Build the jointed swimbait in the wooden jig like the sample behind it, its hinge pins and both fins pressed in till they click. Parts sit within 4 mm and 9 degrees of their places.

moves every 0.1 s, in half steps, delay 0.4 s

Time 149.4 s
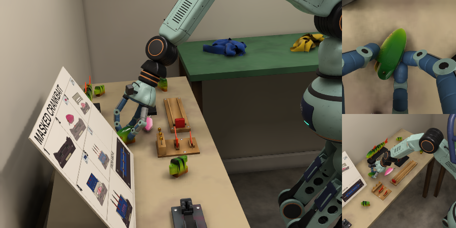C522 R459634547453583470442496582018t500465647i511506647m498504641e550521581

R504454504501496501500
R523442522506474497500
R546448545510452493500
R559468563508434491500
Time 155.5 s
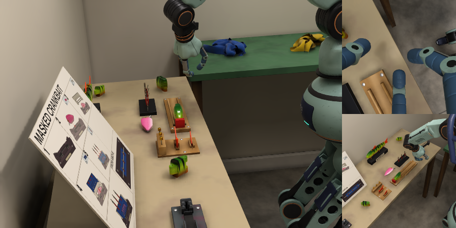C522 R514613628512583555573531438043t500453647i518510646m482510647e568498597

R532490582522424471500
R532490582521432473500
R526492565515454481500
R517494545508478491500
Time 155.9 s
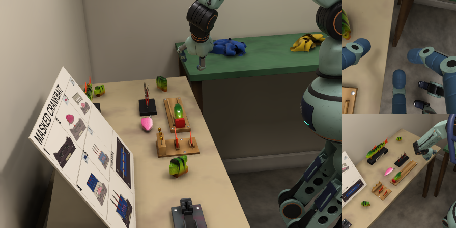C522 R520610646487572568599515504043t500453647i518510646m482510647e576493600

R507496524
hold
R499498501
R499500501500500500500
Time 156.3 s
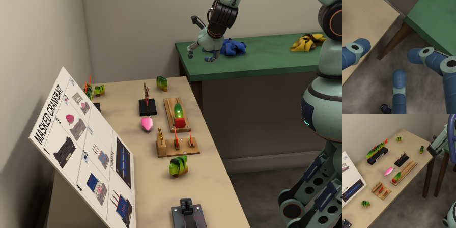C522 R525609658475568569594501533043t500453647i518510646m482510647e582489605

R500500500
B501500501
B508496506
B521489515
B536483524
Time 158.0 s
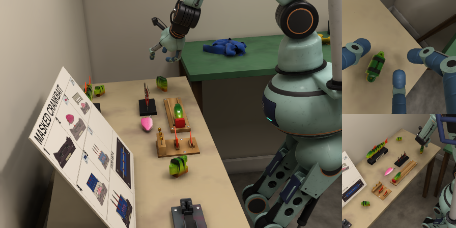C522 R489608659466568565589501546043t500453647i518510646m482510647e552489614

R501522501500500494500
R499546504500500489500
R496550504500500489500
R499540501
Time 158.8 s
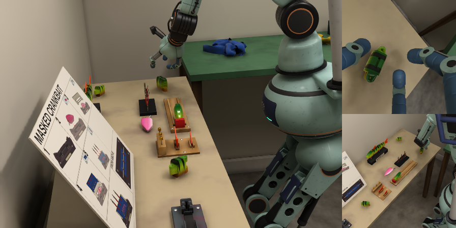C522 R488618660470570565589495546043t500453647i518510646m482510647e544494615

R500504497
R500526494499498499500
R500550492
R500556494
R500548497
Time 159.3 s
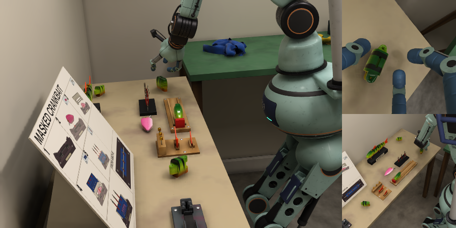C522 R488619660470570564589496546043t500453647i518510646m482510647e543495615

R500536500
R500528500
hold
R499504499
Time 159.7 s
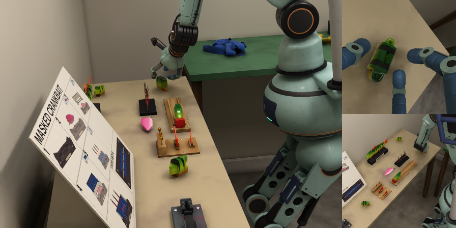C522 R488629658470571564588495547043t500453647i518510646m482510647e534502615

hold
hold
Rt500508499i497499500m502498500
Rt500508500
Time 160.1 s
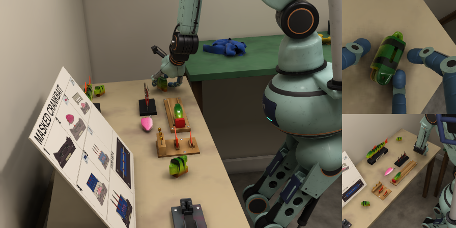C522 R488633658470571564588495547043t500453647i518510646m482510647e531505615

Rt500507500
Rt500506500i498498500m503499500
Rt500506500i498498500m503499500
Ri498498500
Ri497498500m503499500
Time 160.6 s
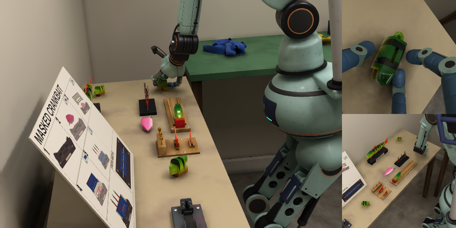C522 R488634658470571564588495547035t500460647i515509646m484509647e531505615

Rm503498500
Ri497499500
Ri497499500m502498500
Rt500501499m502498500
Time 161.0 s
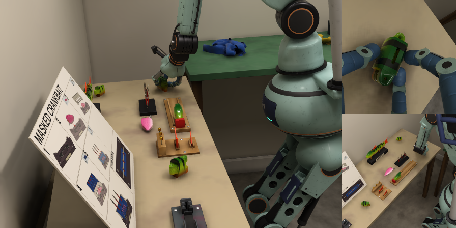C522 R488634658470571564588495547027t500466647i513507646m487508647e531505615

Rt500502499i497498500m502498500
R501496499t500503499
R503476497t500504499i497497499m503497499
R506456491499508501500t500505499i496497498
R512460470497536509500i496496498
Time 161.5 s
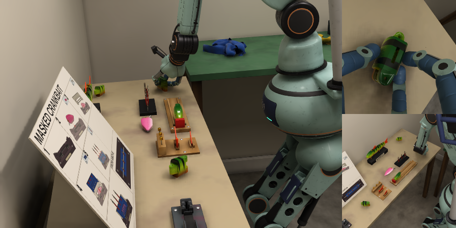C522 R488634658470571564588495547024t500465647i510507647m489507647e531505615

R519478446495564517500t500505499i496495497
R519490438493578518500
R521494442493584518500
R519498449495582517500
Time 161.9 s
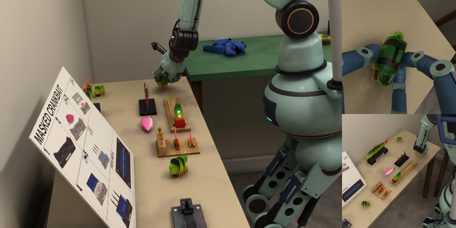C522 R490627655476571566593499536021t500466646i508505647m490506648e536500612

R516498452495584517500
R514498455493586516500
R511498457493584516500
R509496459493586513500
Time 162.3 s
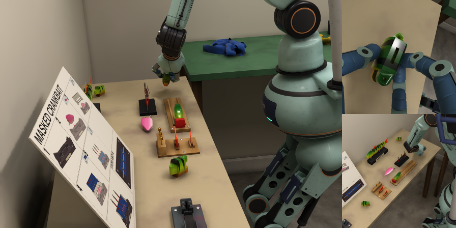C522 R494625644502572569598512485020t500466647i507505646m490506648e534503605

R510496462493584510500
R507496462493584510500
R504496462493586510500
R501496462490586507500
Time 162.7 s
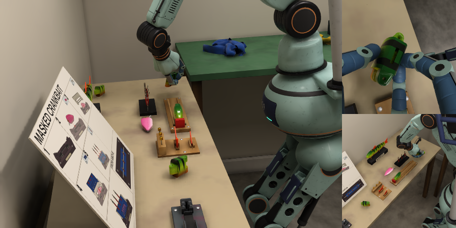C522 R498624634533577555568521430020t500466647i507505646m490506648e530507606

R501496462489586506500
R498496462487586504500
R497496460486586503500
R495496459483586503500
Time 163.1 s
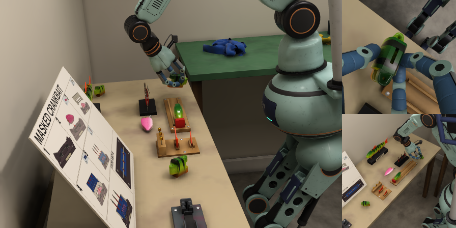C522 R500624625551583523512519403020t500466647i507505646m490506648e528508611

R495498459482584502500
R494498455479582499500
R490496451476582499500
R487496445473580499500
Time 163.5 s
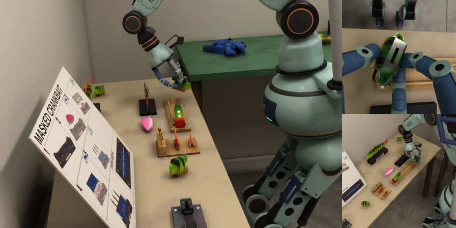C522 R499623613548585476444508417020t500466647i507505646m490506648e529507619

R485496441473574499500
R487496448480550500500
R490498459489528500500
R494500477
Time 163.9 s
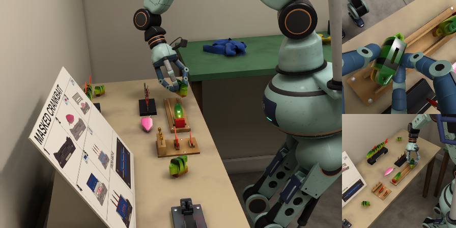C522 R497622602526578444410499457020t500466647i507505646m490506648e533504624

hold
hold
hold
hold
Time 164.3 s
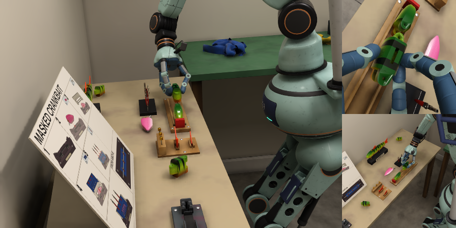C522 R493621592506571430401496488020t500466647i507505646m490506648e534502623

hold
R499520493
R497538486500498500500
R497540489501498501500
R499532493
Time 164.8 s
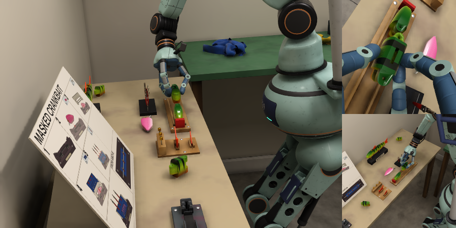C522 R493621591506571430401496488020t500466647i507505646m490506648e534502623

R501520493
R501512487
R503504483
R504500482
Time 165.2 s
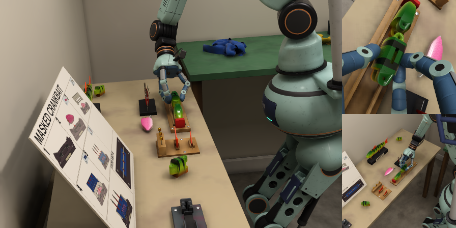C522 R493628589506571430401495487020t500466647i507505646m490506648e529507622

R503500483
R501500487
R500500492
R500500497
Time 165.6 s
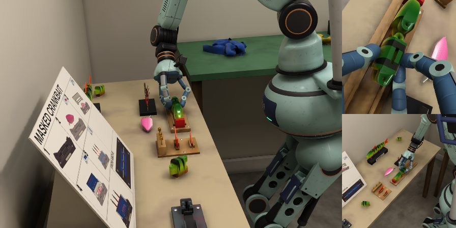C522 R493630586506571430401495487020t500466647i507505646m490506647e529508621

hold
hold
Rt500493500i503501500m497501500
hold
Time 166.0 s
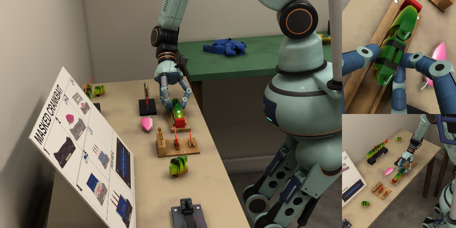C522 R494630584506571430401495487020t500466647i507505646m490506647e529508620

Rt500493501
Rt500493500i502502500m498502500
Ri502502500m498502500
Ri503501500m498502500
Ri503501500m497501500
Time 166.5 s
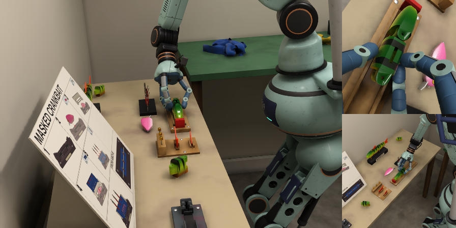C522 R494630584506571430401495487026t500460647i509505646m488506647e529508620

Rt500501500i503501500m497501500
Rt500501500i503502500m497501500
Ri503502501m498502500
Ri504502501m498502500
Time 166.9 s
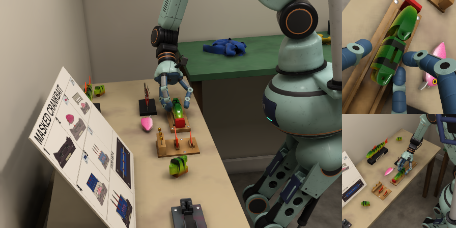C522 R494630584506571430401495487037t500455647i514508646m484509647e529508620

hold
R500496500m499501499
R500478500
R500456497500496500500i501501500
R498438484506478503500
R497436472513456507500
R498456453518434510500
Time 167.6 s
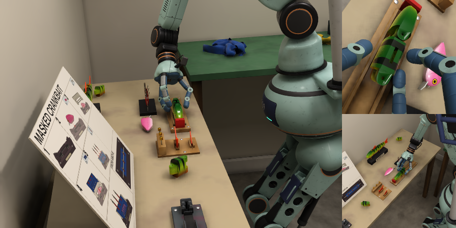C522 R494630584506571430401495487041t500455647i517510647m482511647e530506620

R498480439521420513500
R498494436520416514500
R501500439517414514500
R502502443516414515500
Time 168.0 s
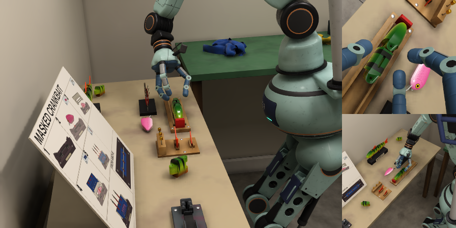C522 R494617578522578441410493457042t500455647i518511647m482511646e535501613

R502502446513414515500
R502500449513412515500
R502502452513414515500
R502502452511414514500
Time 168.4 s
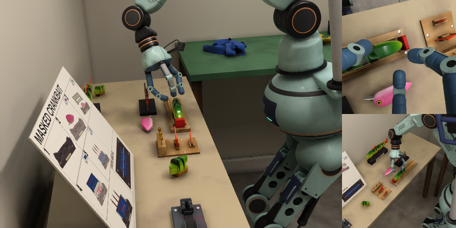C522 R494616567540586470448494415042t500455647i518511647m482511646e533505599

R504502453510414513500
R504502456510412513500
R505502458510414513500
R505502458509414511500
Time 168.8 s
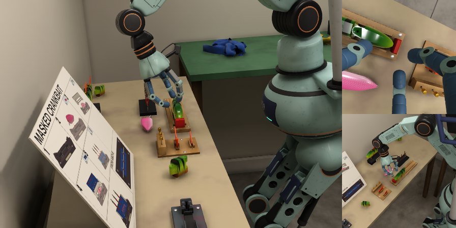C522 R494617557538592506512501401042t500455647i518511647m482511646e534508584

R507502459509414511500
R505502460509414511500
R505502460510414510500
R507502462510412510500
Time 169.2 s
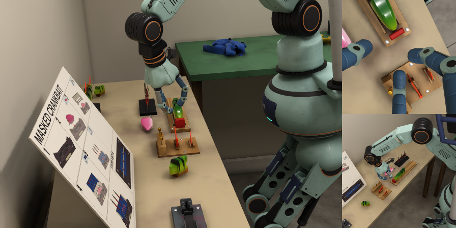C522 R494617548516593532571511430042t500455647i518511647m482511646e540509573

R507502462510412510500
R505502460511412511500
R504502462513414510500
R504502462513414510500
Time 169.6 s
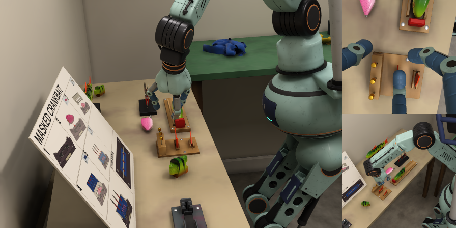C522 R495618538481590539598521498042t500455647i518511647m482511646e548506567

R504502462514414511500
R502502460516414513500
R502502458516414513500
R502502458516414513500
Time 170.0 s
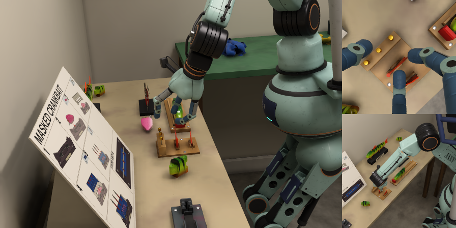C522 R495618531456585527581525554042t500455647i518511647m482511646e555502566

R502502455517412514500
R500502452517416517500
R498502448519416518500
R498502442519416518500
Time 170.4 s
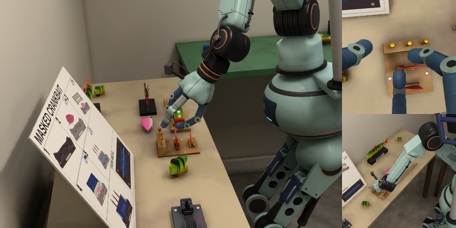C522 R495618521438579501528520594042t500455647i518511647m482511646e558499568

R498502439517424520500
R498502445510448515500
R498500456504472507500
R500500475501488504500
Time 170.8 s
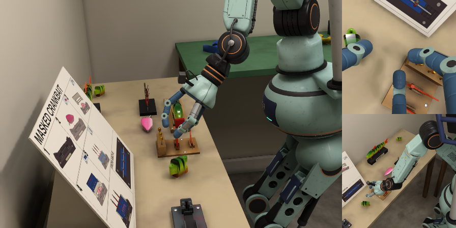C522 R496619509438573471463505593042t500455647i518511647m482511646e556500569

R500498492499496501500
R499498499
hold
R497504500
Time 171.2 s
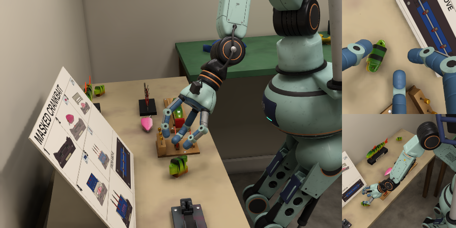C522 R496619498444571457434494575042t500455647i518511647m482511646e554502567

R499526499
R500550497
R500556497
R500548500
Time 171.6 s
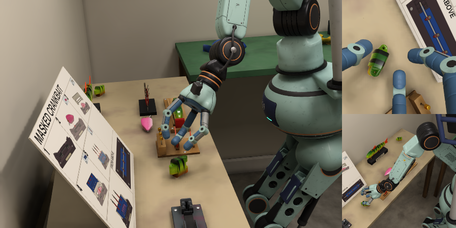C522 R496620497445571456433494574042t500455647i518511647m482511646e554502567

R501538501
R500526500
R500514500
hold
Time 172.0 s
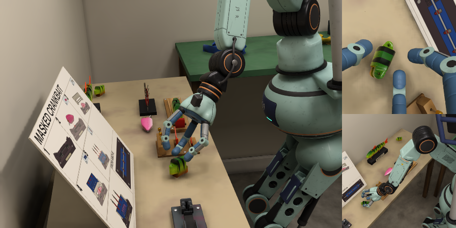C522 R496630497445571456433494574042t500455647i518511647m482511646e550509562

hold
R500500500
Rt500507500i498498500m502498500
hold
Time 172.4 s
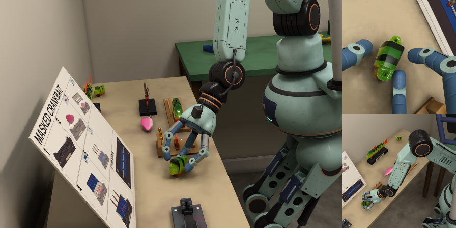C522 R496634497444570456433494574042t500455647i518511647m482511646e549512560

Rt500506500i498498500m502498500
Rt500506500i497499500m503498500
Rt500506500i497499500
Rt500505500i497499500m503499500
Ri497498500m503499500
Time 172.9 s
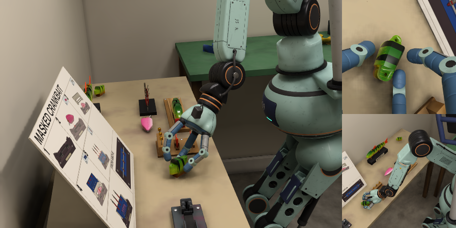C522 R496634497444571456433494574035t500462647i516509647m484509646e549512560

Rm503499500
Ri498498500m502498500
Ri497498500m502498500
Rt500501500m502498500
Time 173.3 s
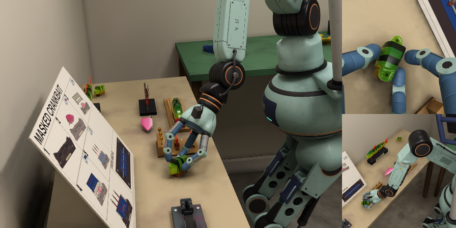C522 R496634497445571456433494574027t500467647i514508647m486508646e549512560

Rt500502499i497498499m502498500
Rt500503499i496498499m502498500
R500496500500502500500t500504499i496498499m502498500
R500474500t500504499m502498500
R500448503499508499500t500505498i496496498m503497499
R499430516494536494500i496495497
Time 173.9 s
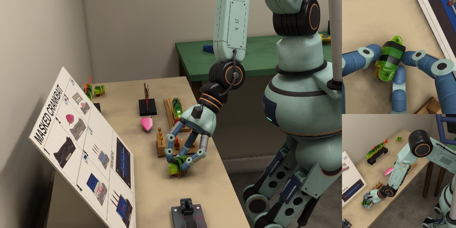C522 R496634497444571456433494574022t500467647i510506647m489506647e549512560

R499424530487564490500i496494497
R502440547484580487500t500505499i497493497
R502464564484586487500
R501484571483588489500
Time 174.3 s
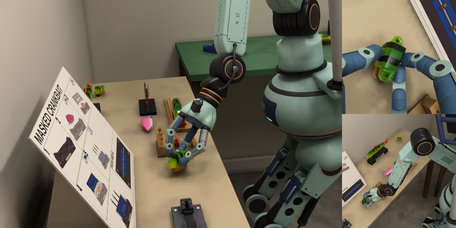C522 R495624499441571462443497582019t500468646i508506647m490506648e553505563

R498496568484588490500
R496498564486590492500
R496500561487590493500
R496500558487588496500
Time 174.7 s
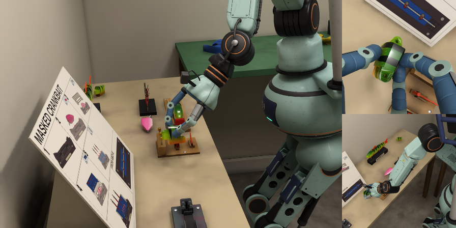C522 R495615510432573488493510599018t500467646i507504646m491505647e559500566

R495498557487590496500
R495498557487588496500
R493498555489590497500
R493498555491590497500
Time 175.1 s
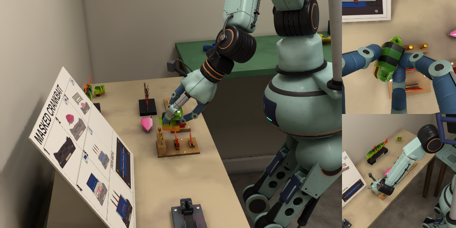C522 R495615524440577522556520580018t500467647i507504646m491505647e557502564

R492498554491588497500
R493498552491586497500
R493498555491588497500
R493498555491588497500
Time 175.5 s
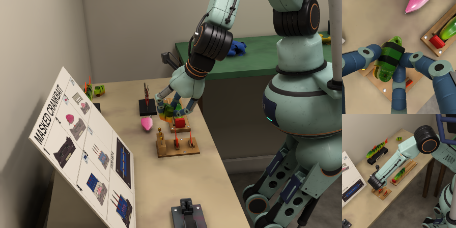C522 R494614537467582547594523526018t500467647i507504646m491505647e550507564

R493498555491586494500
R492498557491586494500
R492498559491588494500
R495498559491588494500
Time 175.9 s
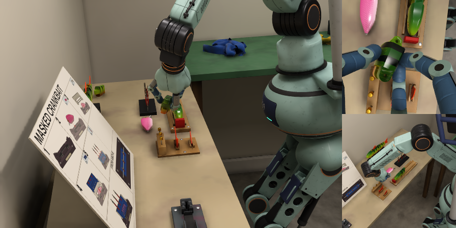C522 R494614551507586550586521453018t500467647i507504646m491505647e541510570

R496498561491588494500
R495496562490586493500
R495496565490586493500
R496498567487586493500
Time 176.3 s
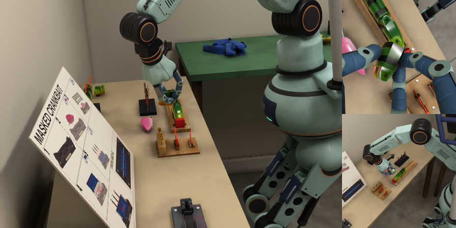C522 R494614561535588532546514412018t500467647i507504646m491505647e533510582

R498498568484586493500
R499498572484586493500
R499500575484586493500
R499502578482584493500
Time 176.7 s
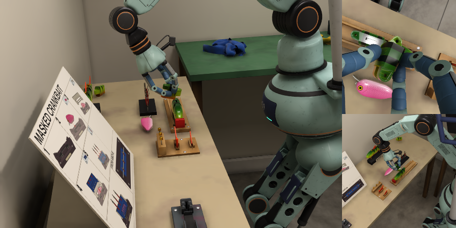C522 R493613576549586491473505404018t500467647i507504646m491505647e531507598

R501508579480584495500
R501530574479580496500
R502556561479576496500
R502562538484556499500
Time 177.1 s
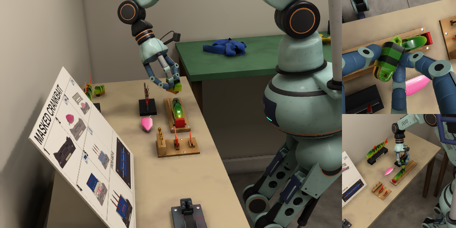C522 R493613589537581455425498434018t500467647i507504646m491505647e534502616

R500550514493528501500
R500528500497510500500
hold
hold
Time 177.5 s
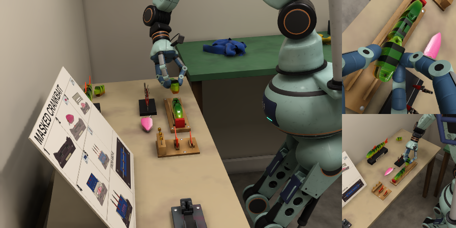C522 R492621603505571430401495488018t500467647i507504646m491505647e534504629

hold
R498508490506496503500
R497518483510494504500
R498520487509496503500
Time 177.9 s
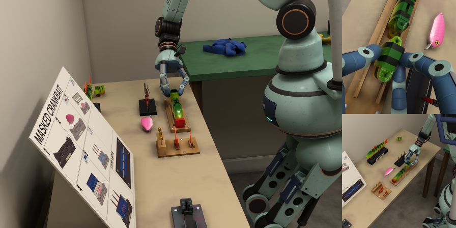C522 R492626604499569428400495496018t500467647i507504646m491505647e532506631

R500518494
R501512493
R503504486
R501500482
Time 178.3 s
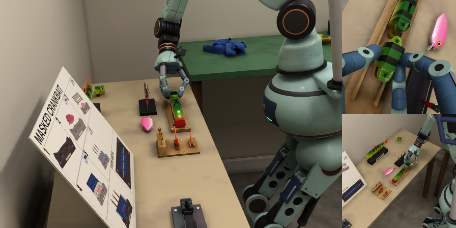C522 R492629601500573432401493492018t500467647i507504646m491505647e531507628

R501500482
R503500486
R503500489
hold
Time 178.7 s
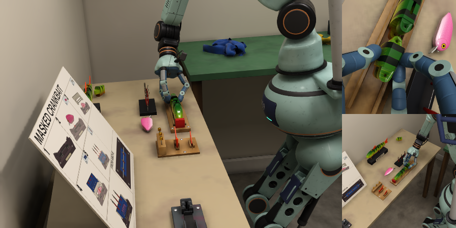C522 R492630599500573432401493492018t500467647i507504646m491505647e530507627

R500500497
hold
hold
Rt500494500i503501500m497501500
